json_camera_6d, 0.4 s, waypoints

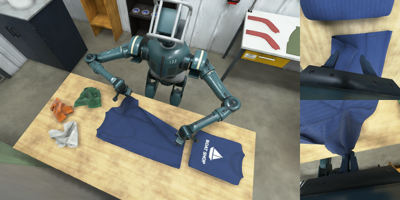R -174 -36 1126, 10 28 95, -94 -30 18, 4. L 205 275 1019, 2 46 89, -60 72 -36, 63. Base. Camera 1936, -3 -47 -88
{"right": {"position": [-0.174, -0.036, 1.126], "rotation": [-0.334, 0.912, -0.237, -0.937, -0.295, 0.185], "gripper": 0.004}, "left": {"position": [0.205, 0.275, 1.019], "rotation": [0.803, 0.522, -0.288, -0.596, 0.718, -0.361], "gripper": 0.063}, "base": [0.000, 0.000, 0.000]}

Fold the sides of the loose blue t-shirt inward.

{"right": {"position": [-0.174, -0.036, 1.126], "rotation": [-0.334, 0.912, -0.237, -0.937, -0.295, 0.185], "gripper": 0.006}, "left": {"position": [0.192, 0.287, 1.055], "rotation": [0.675, 0.646, -0.356, -0.737, 0.604, -0.303], "gripper": 0.068}, "base": [0.000, 0.000, 0.000]}
